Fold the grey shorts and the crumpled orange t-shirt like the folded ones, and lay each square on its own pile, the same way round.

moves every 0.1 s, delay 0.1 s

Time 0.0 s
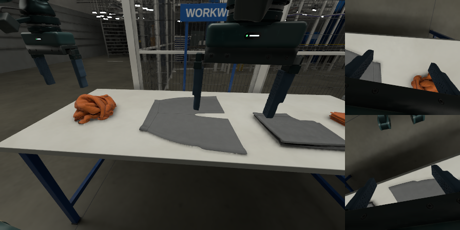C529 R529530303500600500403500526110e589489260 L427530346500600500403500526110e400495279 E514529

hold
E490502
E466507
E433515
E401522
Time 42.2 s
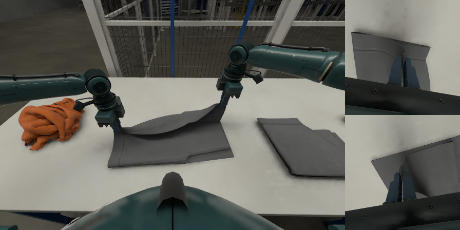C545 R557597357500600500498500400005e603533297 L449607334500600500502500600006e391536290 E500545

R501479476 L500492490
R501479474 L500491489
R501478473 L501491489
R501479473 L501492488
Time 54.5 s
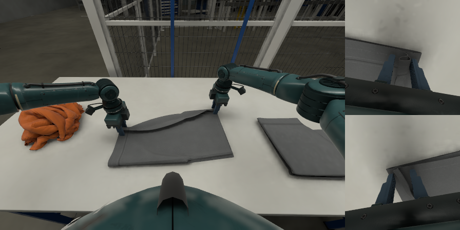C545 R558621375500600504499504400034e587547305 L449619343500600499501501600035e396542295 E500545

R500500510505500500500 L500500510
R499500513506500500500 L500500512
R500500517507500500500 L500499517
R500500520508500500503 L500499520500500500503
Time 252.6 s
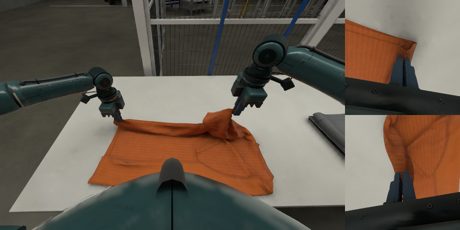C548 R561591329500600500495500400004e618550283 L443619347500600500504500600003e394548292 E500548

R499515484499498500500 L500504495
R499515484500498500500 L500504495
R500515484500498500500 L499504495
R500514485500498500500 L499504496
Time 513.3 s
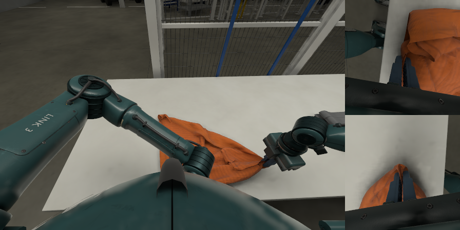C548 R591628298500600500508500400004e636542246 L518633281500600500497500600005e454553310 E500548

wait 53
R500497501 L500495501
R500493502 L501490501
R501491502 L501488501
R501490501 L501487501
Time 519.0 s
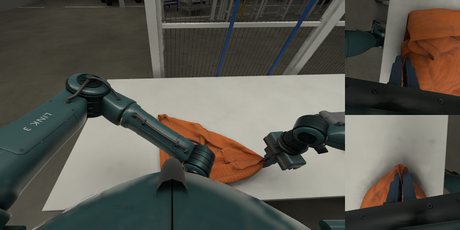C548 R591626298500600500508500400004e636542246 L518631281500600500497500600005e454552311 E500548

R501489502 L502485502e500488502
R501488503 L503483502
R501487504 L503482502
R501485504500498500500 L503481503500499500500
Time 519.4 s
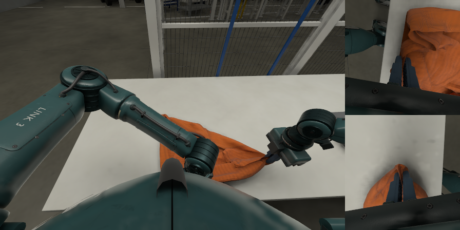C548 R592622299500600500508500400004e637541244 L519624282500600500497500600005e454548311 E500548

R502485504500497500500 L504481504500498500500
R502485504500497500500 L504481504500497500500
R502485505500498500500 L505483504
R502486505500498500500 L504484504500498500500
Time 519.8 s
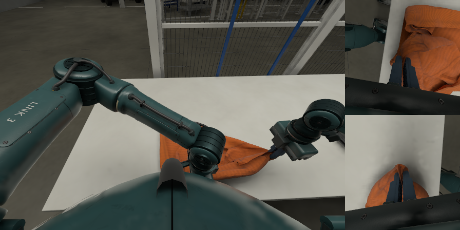C548 R592615301500600500512500401004e637540243 L521616283500600500494500600005e454543312 E500548

R502487505500497500500 L504485504500498500500
R502488504 L504487504500498500500
R502489504500498500500 L504489503
R502491503500498500500 L504490503500499500500
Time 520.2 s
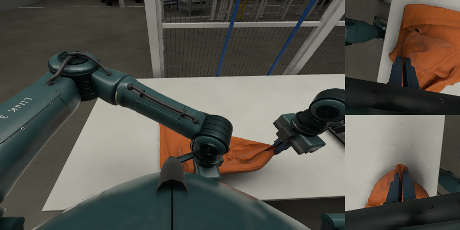C548 R593609303500600500515500401004e637540243 L523609285500600500491500600005e454540312 E500548

R501495502 L502494502
hold
hold
hold
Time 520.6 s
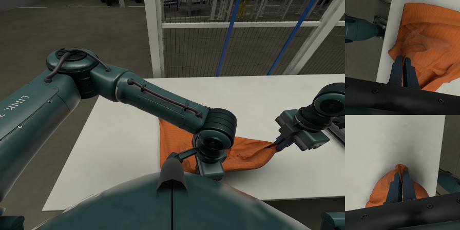C548 R594607304500600500517500401004e637540244 L524606286500600500491500600005e455539312 E500548

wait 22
R500496500e500496500 L500496500e501494500
R500489500e500489500 L500489500e501487500
R500482499e500482500 L500482500e500481500
R500477499e500478500 L500477500e500478500
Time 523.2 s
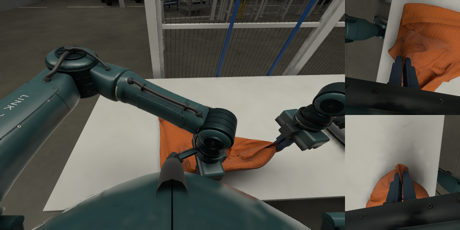C548 R594606304500600500517500401004e637540243 L524606286500600500490500600005e455538312 E500548

R500475500e500477500 L500475500e500476500
R500477500e500478500 L500477500e500477500
R500481500e500479501 L500481500e500480500
R500489500e500485501 L500489500e500487500
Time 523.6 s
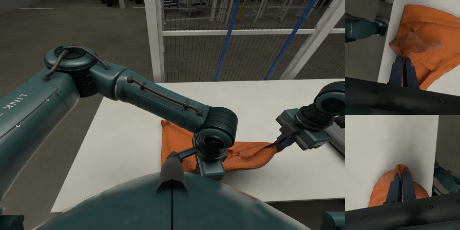C548 R594606304500600500517500401004e637539243 L524605286500600500491500600005e455538312 E500548

hold
hold
hold
hold
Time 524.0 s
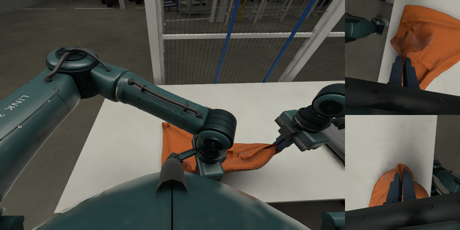C548 R594607304500600500517500401004e637540244 L524607286500600500490500600005e455538312 E500548

hold
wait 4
R498495505500498499500 L499495503500497500500
R496490511500496499500 L497490505499495501500
R495488513500495499500 L496487506499494501500
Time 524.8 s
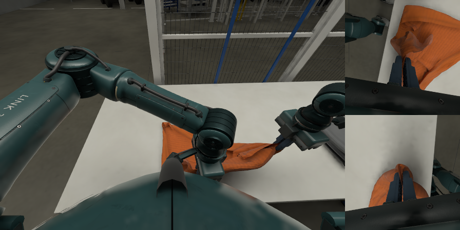C548 R593606305500600500518500402004e636539245 L523606286500600500489500599005e454538312 E500548

R494489512500495499500 L496488506500493500500
R494489513501495500500 L496488506500493501500
R494488513501494500500 L496487506500494501500
R493487514500494499500 L496487507500493501500
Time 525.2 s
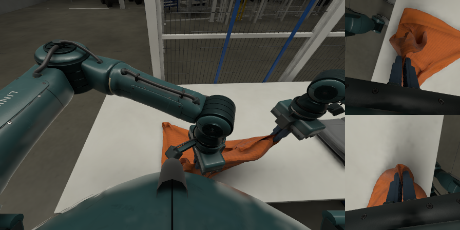C548 R591601311501600500525500403004e635538251 L522600289499600499479500598005e452535312 E500548

R492487515500494499500 L495487506500493501500
R491487515500494499500 L495486506500492501500
R491487516501493499500 L496486505499492501500
R490487517501493499500 L496487504499491501500
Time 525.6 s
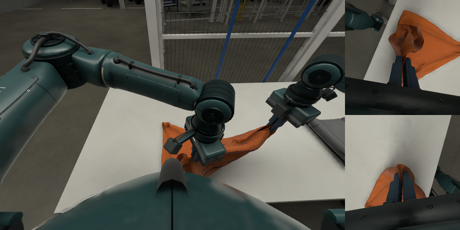C548 R588595317502600501534500406004e633536258 L520594292498600499468500595005e449532312 E500548

R489487517501493499500 L496487503500491501500
R488487518501492499500e490490520 L496486503500491501500
R487487519501491499500 L496486502499491501500
R486486520501491499500 L496487502499491501500
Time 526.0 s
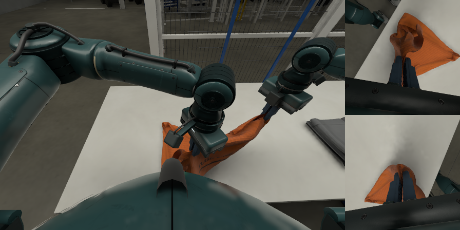C548 R583590325504600502544500410004e630533267 L518588293497600498456500590005e447529312 E500548

R485487520501491499500 L496487501499491501500
R483487520501490499500 L496487501499491501500
R482487521501490499500 L496487501499490502500
R481487521501490498500 L496487501499490502500e498489498
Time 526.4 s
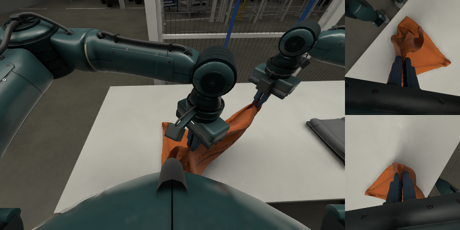C548 R577584333505600504555500416004e624530276 L516583294496600496445501583005e445526311 E500548

R481488520501490498500 L497488501499490501500
R480488520502490499500 L497488500499490501500
R479488519502490499500 L497488501499490502500
R479488518501490499500 L498489501499491502500
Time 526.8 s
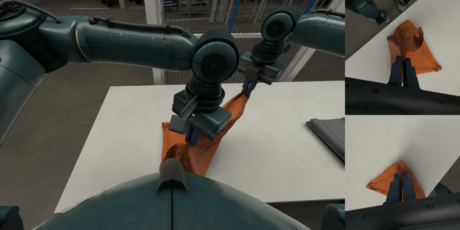C548 R568578343506600506569500427004e616527286 L515577294494600493431501573005e444522310 E500548

R480489517501490499500 L499490501499490501500
R480490516502490499500 L500491501499490501500
R480490515502489499500 L501491501499489501500
R480491514502489499500e481491512 L501491500499489501500
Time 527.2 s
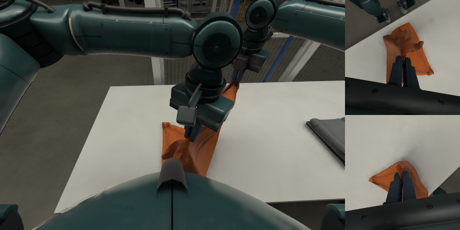C548 R559574351507599509579500438004e608525293 L514572295493599491421500561005e444520310 E500548

R480492513502489499500 L501491501498489500500
R480493512502489500500 L502492501498490500500
R481493512501490500500 L502493501499491501500
R482493511501491499500 L503494500499491501500
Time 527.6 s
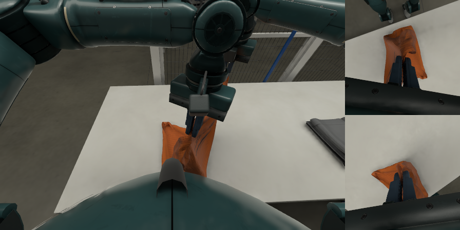C548 R550570357506599512588500452004e600522298 L515568295494599487412501548005e444518309 E500548

R482494510502491499500 L502494500499491501500
R482494509502492500500 L502494501499492500500
R483495508501492500500 L503495501499492500500
R484495508501492500500 L503495501499492500500
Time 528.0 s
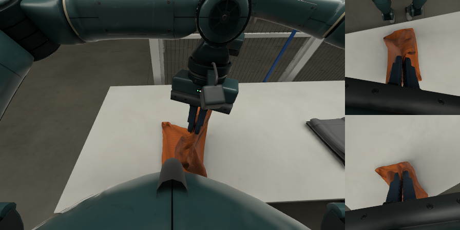C548 R542567362505599515593500464004e593521302 L516566295495599485407500536005e444516309 E500548

R484496507501493499500 L503495500499493501500
R484496507501493499500 L503496500499493501500e502494498
R485496506501493500500 L502497501499494500500
R491497504 L501498501500496500500
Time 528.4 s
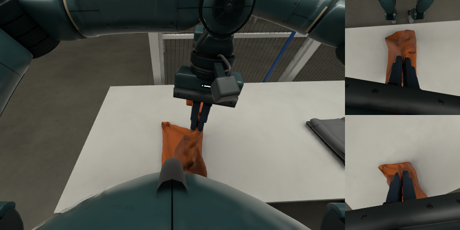C548 R535565365505599516597499475004e586520304 L517564295496598483403500524005e445514308 E500548

L501499500
hold
hold
hold
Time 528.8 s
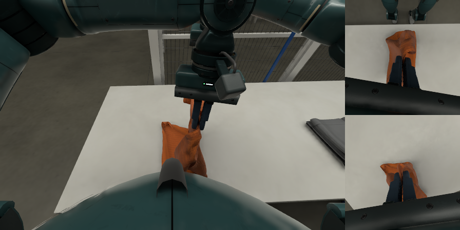C548 R533564366504598517598500478004e584520305 L518563295496598483402500521005e445514308 E500548

L499500500
R500500500500499500500
hold
hold
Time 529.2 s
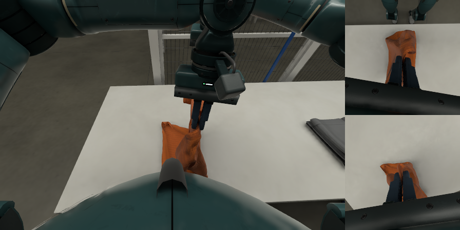C548 R533564366504598517598500478004e584520305 L517563295496599483402500521005e445514308 E500548

hold
hold
hold
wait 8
B500498500
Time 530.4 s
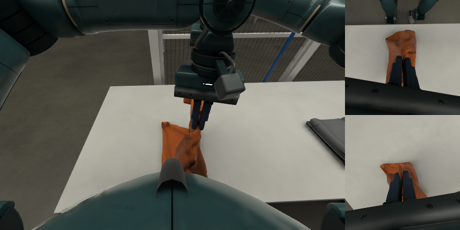C548 R533564366504598517598500479004e584520305 L517563295496598483402500521005e445514308 E500548

B500494500
B500487500
B500481500
R502500500500500500500 B500475500
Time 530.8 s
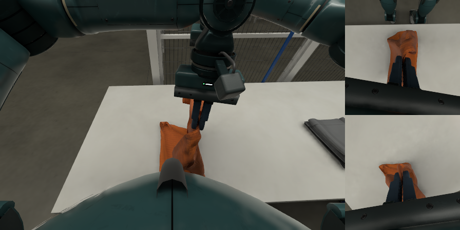C548 R533564366504598517598500479004e584520305 L518563295497599483402500521005e444514308 E500548

B501470500
B501468500
R500500500 B500467500
B500467500
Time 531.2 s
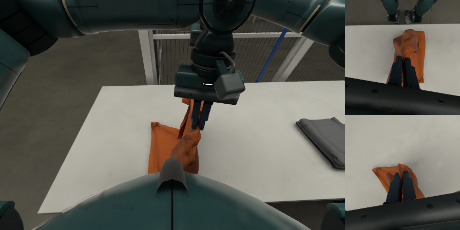C548 R533565366504598517598500479004e582520305 L517563295496598483402500521005e443514308 E500548

B500468500
B500472500
B500476500
B501481501
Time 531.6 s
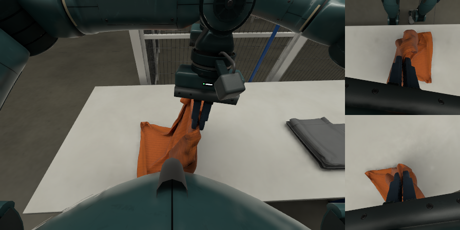C548 R533564366504598517598500479004e583520305 L517563295496598483402500521005e443514308 E500548

B501487501
hold
hold
hold
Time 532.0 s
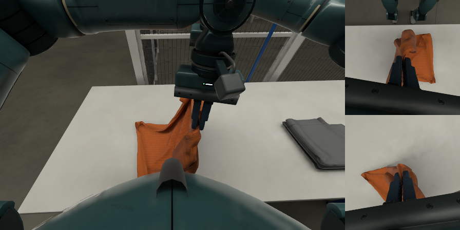C548 R533565366504598517598500479004e584520305 L517563295496598483402500521005e444514308 E500548

hold
hold
hold
hold
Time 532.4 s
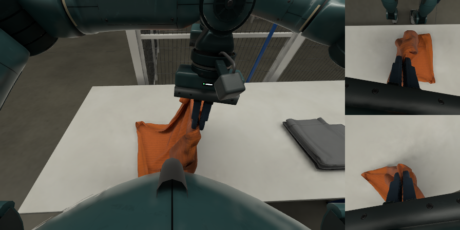C548 R533564366504598517598500479004e584520305 L517563295496598483402500521005e445514308 E500548

hold
hold
R500501500
R500505500e500505500 L500505500e500505500
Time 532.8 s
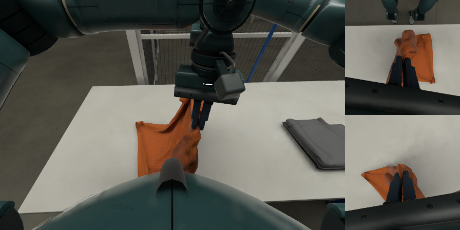C548 R533564366504598517598500479004e584520305 L517563295496599483402500521005e445514308 E500548

R500512500e500512500 L500512500e500512500
R500519500e500519500 L500519500e500519500
R500524500e501523500 L500525500e500523501
R500525500e501523500 L500525500e500523501
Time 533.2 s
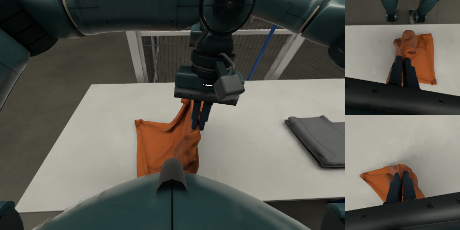C548 R533565366504598517598500479004e584519305 L517564296496599483402500521005e445513308 E500548

R500521500e500520500 L500521500e500520500
R500521500e500521500 L500521500e500521500
R500520500e500520500 L500520500e500520500
R500516500e499518500 L500516500e500518499
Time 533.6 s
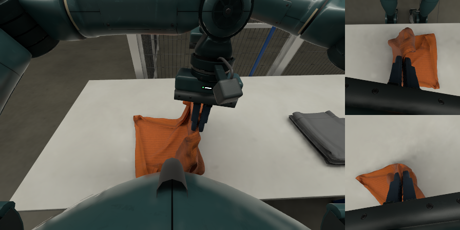C548 R533566366504598517598500479004e585520305 L517565296496598483402500521005e445513308 E500548

R500508500e499512499 L500508500e500512499
hold
hold
hold
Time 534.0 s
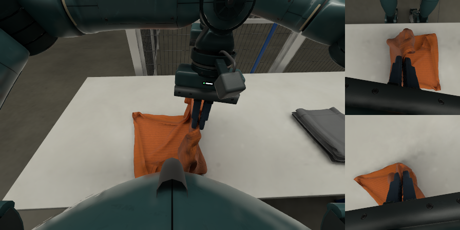C548 R533564366504598517598500479004e584520305 L517563296496599483402500521005e445514308 E500548

hold
hold
hold
hold
B500499500
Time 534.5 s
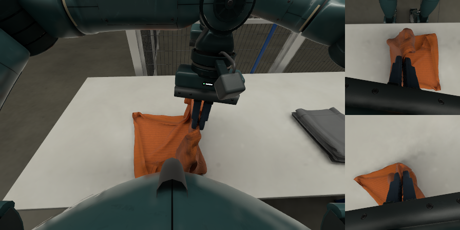C548 R533564366504598517598500479004e584520305 L517563296496599483402500521005e445514308 E500548

B500495500
B500488500
B500481500
B500476500
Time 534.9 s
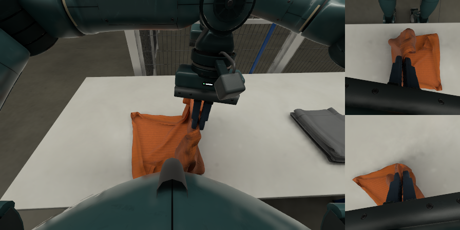C548 R533564366504598517598500479004e585520305 L518563296497599483402500521005e445514308 E500548

B500472500
B500469500
B500467500
B500466499
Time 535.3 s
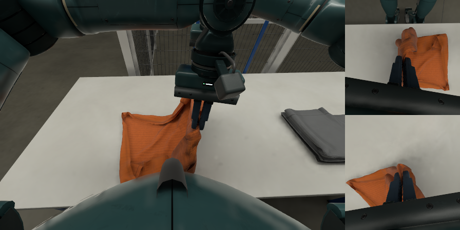C548 R533564366504598517598500479004e584520305 L518563296496599483402500521005e445514308 E500548

B500466499
B500468500
B500470500
B500474500
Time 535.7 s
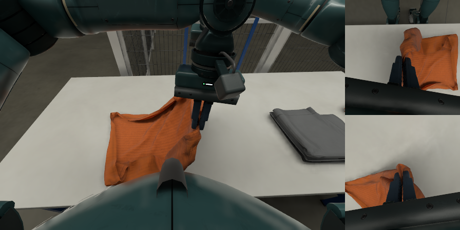C548 R533565366504598517598500479004e582520305 L517563296496598483402500521005e443514308 E500548

B500479500
B500484500
B500490500
hold
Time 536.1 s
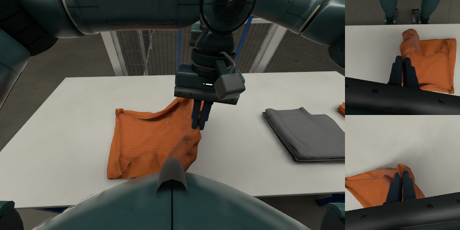C548 R533565366504598517598500479004e584520305 L517563296496598483402500521005e444514308 E500548

hold
hold
hold
hold
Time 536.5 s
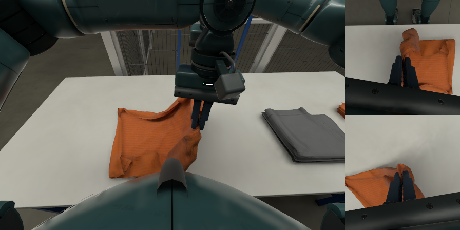C548 R533565366504598517598500479004e584520305 L518563296496599483402500521005e445514308 E500548

hold
hold
hold
hold
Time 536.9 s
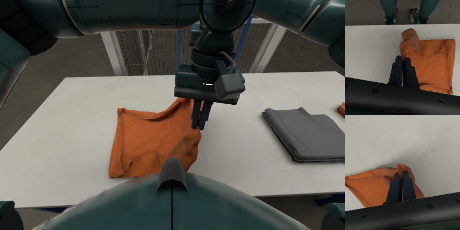C548 R533565366504598517598500479004e584520305 L517563296496599483402500521005e445514308 E500548

hold
hold
hold
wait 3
R499506499500499500500 L501506499500499500500
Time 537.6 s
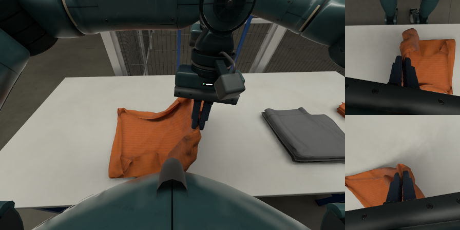C548 R533565366504598517598500479004e584520305 L517563296496599483402500521005e445514308 E500548

R499512499499498500500 L502512498
R499515499499498500500 L503515497501498500500
R499515499499498500500 L504516497
R499517499499498500500 L504517497501498500500
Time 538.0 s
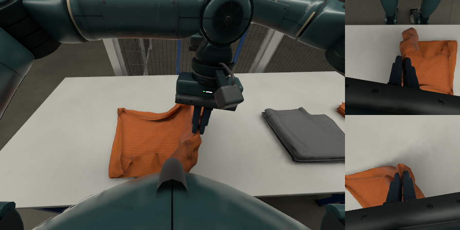C548 R532569366503599516598500481004e585523305 L518567295497599484402500519005e445515309 E500548

R498520499499497501500 L504519497501497500500
R498522499499497501500 L505521497501497499500
R498523499499497500500 L505522498501497499500
R498523499500497500500 L505523498501497500500
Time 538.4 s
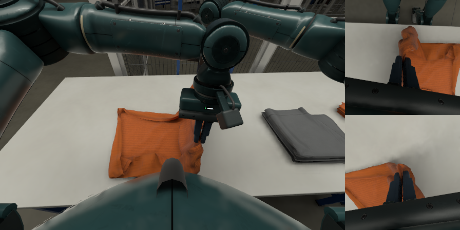C548 R532576365502599515599500484004e585527306 L520575294497599485401500516005e447519310 E500548

R498523499500497500500e501509501 L505524498501497500500
R498523500500497500500e501508500 L506524498501497500500
R498523500500496500500e500510501 L506523499500497500500
R498522500500497500500e498510502 L506521499500497500500
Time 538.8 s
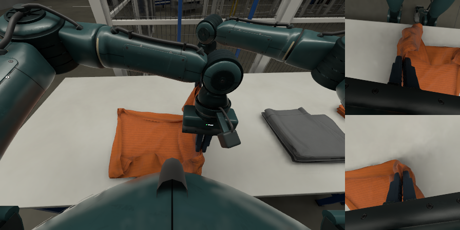C548 R531587365502599514599500488004e585532307 L522585293498599486401500511005e450524311 E500548

R499520500500497500500 L505519499500497500500
R499517499500497500500 L504518499e504507501
R499516500500498500500 L504516500500498499500e506504500
R499515500500498500500 L504515500500498500500e506505500
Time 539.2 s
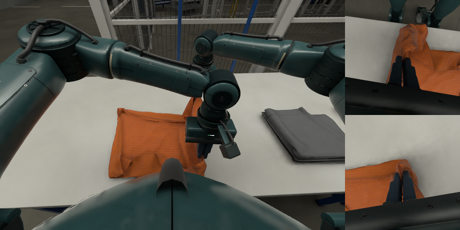C548 R530597365501599514600500493004e585536307 L525595292499599486400500507005e453528311 E500548

R499513500 L504513500500498500500e506506500
R499507500500499500500 L502507500e503504500
Le501502500
R500500500
